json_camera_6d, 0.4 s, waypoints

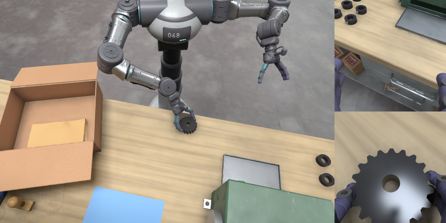R 79 48 821, 47 83 31, -75 56 -36, 62, tips 0 -36 97, 8 38 97, -8 37 96. L 378 -115 743, 13 99 9, -98 14 -10, 83, tips 0 51 96, 8 -49 96, -8 -49 97. Camera 743, 2 -51 -86
{"right": {"position": [0.079, 0.048, 0.821], "rotation": [0.470, 0.070, -0.880, -0.749, 0.559, -0.356], "gripper": 0.062, "thumb": [0.000, -0.036, 0.097], "index": [0.008, 0.038, 0.097], "middle": [-0.008, 0.037, 0.096]}, "left": {"position": [0.378, -0.115, 0.743], "rotation": [0.116, 0.073, -0.991, -0.985, 0.139, -0.105], "gripper": 0.083, "thumb": [0.000, 0.051, 0.096], "index": [0.008, -0.049, 0.096], "middle": [-0.008, -0.049, 0.097]}}

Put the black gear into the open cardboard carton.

{"right": {"position": [0.081, 0.034, 0.796], "rotation": [0.467, 0.073, -0.881, -0.749, 0.563, -0.350], "gripper": 0.047, "thumb": [0.000, -0.004, 0.090], "index": [0.008, 0.006, 0.092], "middle": [-0.008, 0.010, 0.094]}, "left": {"position": [0.378, -0.115, 0.743], "rotation": [0.116, 0.073, -0.991, -0.985, 0.139, -0.105], "gripper": 0.083, "thumb": [0.000, 0.051, 0.096], "index": [0.008, -0.049, 0.096], "middle": [-0.008, -0.049, 0.097]}}
